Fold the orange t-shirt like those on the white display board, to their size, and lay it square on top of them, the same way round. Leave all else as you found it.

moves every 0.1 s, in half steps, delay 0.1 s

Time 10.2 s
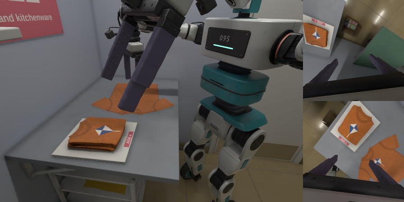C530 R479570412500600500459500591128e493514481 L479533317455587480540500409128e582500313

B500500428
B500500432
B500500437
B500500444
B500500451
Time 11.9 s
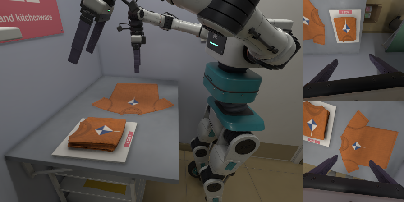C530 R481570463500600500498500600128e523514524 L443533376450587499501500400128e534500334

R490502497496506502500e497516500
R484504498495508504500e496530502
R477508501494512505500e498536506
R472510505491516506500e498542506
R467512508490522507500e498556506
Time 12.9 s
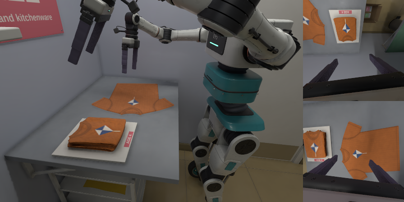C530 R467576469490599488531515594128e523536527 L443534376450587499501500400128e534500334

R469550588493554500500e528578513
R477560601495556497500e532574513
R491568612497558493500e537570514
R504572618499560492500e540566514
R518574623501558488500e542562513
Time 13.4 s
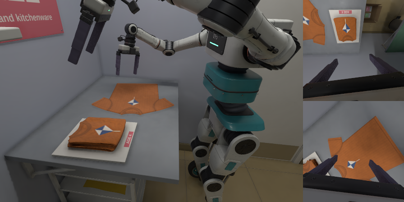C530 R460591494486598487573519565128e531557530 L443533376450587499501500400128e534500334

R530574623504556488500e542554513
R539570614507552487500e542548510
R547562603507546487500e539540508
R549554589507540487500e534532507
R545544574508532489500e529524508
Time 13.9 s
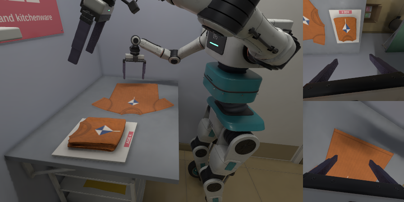C530 R469610525493600495598508521128e543571534 L443533376450587500501500400128e534500334

R537534558507524490500e521518505
R526522539505516493500e515512503
R513512519502508497500e509506501
hold
R500500500
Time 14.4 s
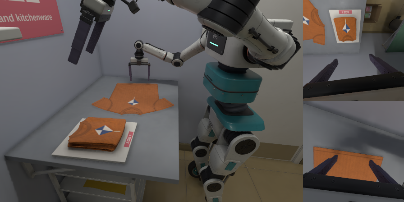C530 R478618539500600500600500500128e549575535 L443533376450587499501500400128e534500334

R500500500500500500500
hold
R500500500500500500496 L502500504500498500497
R503500500 L511502515501492498500
R504502501500500500491 L523504526503486495493
R506504502 L529506535506482495500
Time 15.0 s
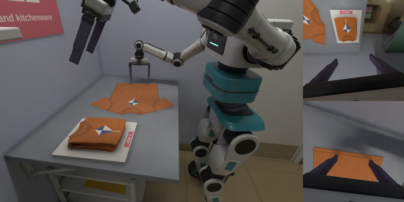C530 R478618539500600500600500500124e549576535 L444534377451587499504501400125e534500334

R506504502500500500494 L531510539506480495496
R507504500 L533514540505480493500
R507504500500500500493 L534516542505478493495
R509506501 L537520544507476493500
R509506501500500500493e511498513 L538524547507474493494
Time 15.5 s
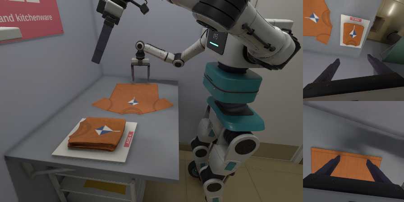C530 R480620540500600500600500500106e551577536 L453537387456590494523505403112e532498339

R509506501e513496517 L538528547507474493500
R509506501500500500492e511496515 L538534550509472491494
R510506500e512498514 L540540551509470491500
R510504503500500500492e512496514 L540544551509470491494
R510504503e512496514 L538548550509470491500
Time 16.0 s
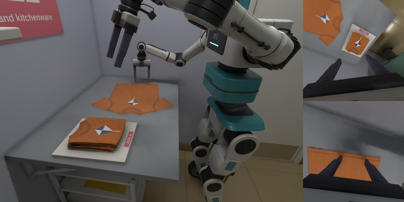C530 R482621540500600500600500500091e554576539 L464545401464593490548509413100e529498346

R510506500500500500492e512496514 L538552550509468491494
R512506501e514496515 L538556550510468490500
R510506503500500500491e514496515 L537560548510468490493
R510506503e512496514 L535564547509468491500
R512504501498500499492e512496514 L533566546509468491494
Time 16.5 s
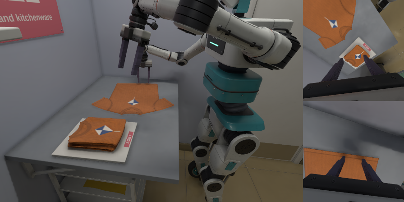C530 R485623541500600501600500500066e558575543 L474560414475596489572511432081e524503355

R512504501e514494515 L533568546511468491500
R512504501500502500492e514492515 L532570545511468491493
R512504501e514492515 L530572541509468491500
R512506501e513494512 L526574539509468491495
R512506501 L526572539509468491500
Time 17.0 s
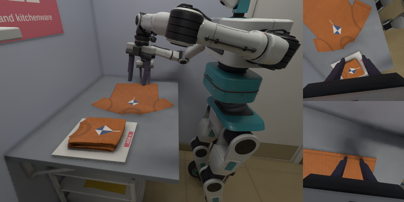C530 R488624541500600500600500499050e561574547 L483579426487599491590508458068e520511363

R510504500 L525572537509470491494
R510504500 L522572535509472494500
R509504501 L518568533509472494495
R509502501 L520566531507474493500
R510502500 L517564527507476493500
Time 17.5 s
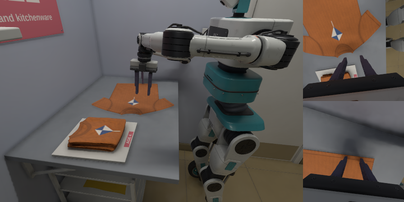C530 R491625541500600500600500499050e564574549 L489598436496600496599504486052e518523369

R510504500 L514562525506482495500
R509504501 L511562523504490498500
R507502500 L510566520
R507502500 L508566516500498500497
R507502500 L505562513500500500497
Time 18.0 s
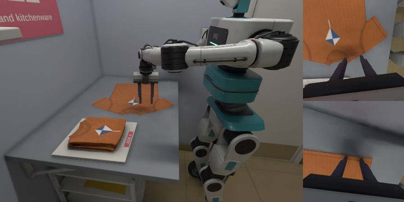C530 R494626541500600500600500499050e567574549 L493616443500600500600500500052e518534374

R504502501 L505552511
L504528505
hold
hold
hold
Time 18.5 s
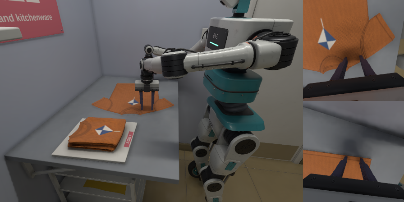C530 R495626541500600500600500499050e568574550 L494626445500600500600500500049e519539377

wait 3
R497500498500498500500 L500500497500498500500 B500500499
R495500497 L498500496 B499500496
R493500495 L496500495 B499500494
R492500494 L496500495 B498500491
R487500491500498500500 L494500491500498500500 B498500489
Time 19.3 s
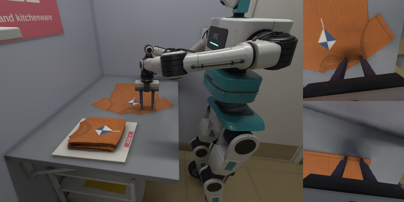C530 R495626542500600500600500499050e568574550 L494626445500600500600500500049e518539377

R482500487500496500500 L494500488500496500500 B497500487
R477500484500494500500 L492500484500496500500 B497500485
R475500480500494500500 L491500481500494500500 B497500483
R472500477499494502500 L491500479500494500500 B496500482
R469500475499494502500 L489500475500494500500 B496500481
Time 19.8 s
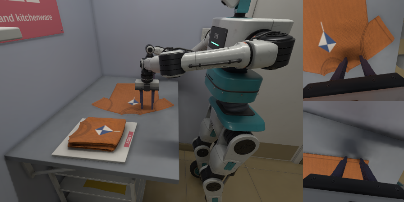C530 R497626544500600500600500498050e570575549 L494626448500600500600500498049e517539379

R465500473500494500500 L489500470500494500500 B496500479
R462500470500492500500 L488500469500492500500 B496500478
R460500469500492500500 L486500468500492500500 B495500477
R459498468502492501500 L488498469500492500500 B495500477
R457500467502492501500 L487500466500492500500 B495500477
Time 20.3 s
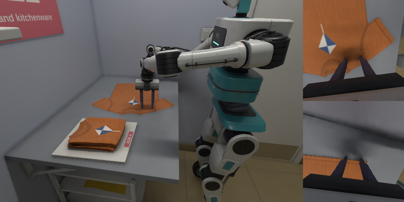C530 R499626545500600500600500496050e572574546 L495626449500600500600500496049e514539379

R456500466500492500500 L486500465500490500500 B495500477
R454500465500490500500 L486500465500490500500 B495500476
R456500466499490502500 L487500466500490500500 B496501477
R458500465499492502500 L488500465500492500500 B496501478
R457500464500492500500 L487500463500492500500 B496500479
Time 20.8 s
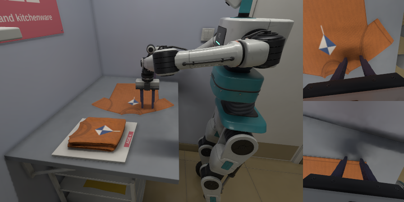C530 R499626546500600500600500496050e573573542 L495626450500600500600500496049e512538379

R457500467502490501500 L488500465500492500500 B496500480
R462500470502492501500 L490500469500492500500 B496500481
R465500470500492500500 L489500470500492500500 B496500483
R465498470500492500500 L491500471498492499500 B497500485
R467500474500494500500 L491500471498492499500 B498500487
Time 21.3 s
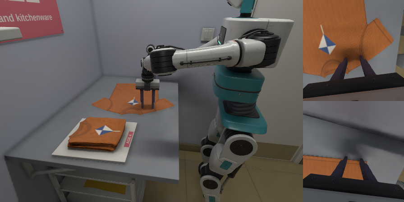C530 R499626545500600500600500496050e572569537 L495626449500600500600500496049e509537378

R472500477500494500500 L493502475500494500500 B498500489
R478500479500494500500 L494500478500496500500 B498500491
R481498482 L496500482500496500500 B498500493
R483500486500496503500 L496500485500496500500 B499500496
R487500488 L498500489
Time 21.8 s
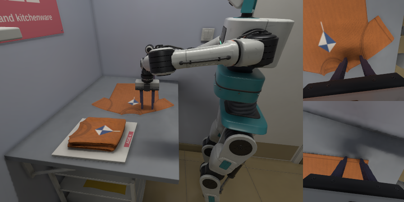C530 R497626543501600500600499498050e571566534 L495626447500600500600500498049e508537376

R491500491500498500500 L500500490500498500500
R495500494 L500500493500498500500
R496500495
hold
hold
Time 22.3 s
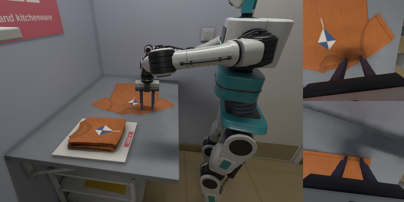C530 R495626541500600500600500499050e569565532 L494626445500600500600500500049e508537374

L500500500
Re499506492
R500500500e496512482
Re495514477
Re495514477
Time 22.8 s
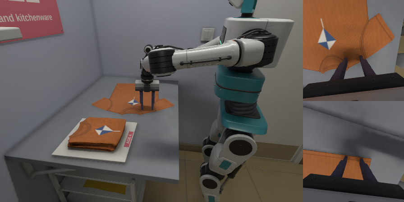C530 R495626541500600500600500499050e569567530 L494626445500600500600500500049e508537374

hold
Re497506488
hold
hold
hold
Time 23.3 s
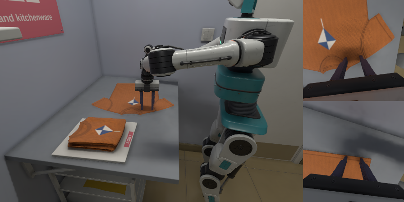C530 R495626541500600500600500499050e568569526 L494626445500600500600500500049e508537374

hold
R500502500 L500502500
R500506500 L500504500
R500508500 L500504500
R500506500 L500504500
R500506500 L500504500
R500508500
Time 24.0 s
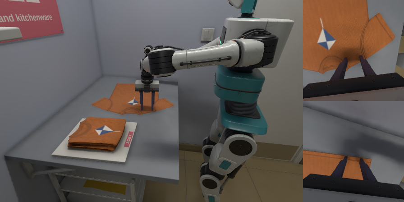C530 R495627541500600500600500499050e568569526 L494627445500600500600500500049e508537375

R500508500 L500502500
R500508500 L499504502
L499504502
L500504500
hold
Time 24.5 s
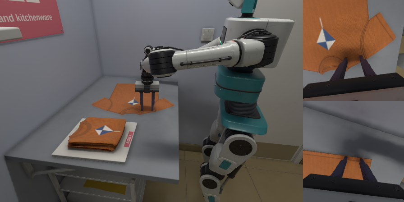C530 R495628541500600500600500499050e568569526 L495628445500600500600500500049e508538375

L500504500
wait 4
L500506500
hold
hold
hold
R500508500500500500493 L500508500500500500494
hold
R500508500500500500493 L500506500
hold
hold
hold
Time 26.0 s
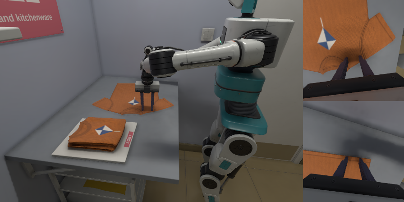C530 R495628541500600501600500499043e568569526 L495628445500600500600500500043e508538375

R500510500498500499495 L500506500498500499495
hold
hold
L500506500500500500500
R503508500
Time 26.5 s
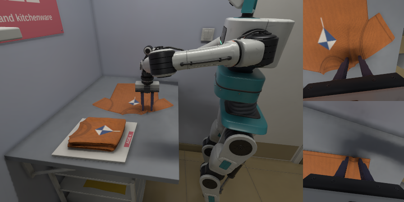C530 R494628541500600500600500499039e567569526 L495628445500600500600500500039e508538375

hold
R502506501500500500495 L500504500500500500495
hold
hold
hold
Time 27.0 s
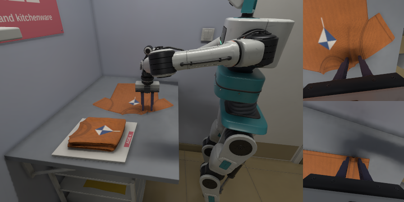C530 R495628541499600500600501499034e568569526 L495628445500600500600500500034e508538375

hold
hold
R502506501498500499495 L498506499498500499494
hold
L500504500500500500500
hold
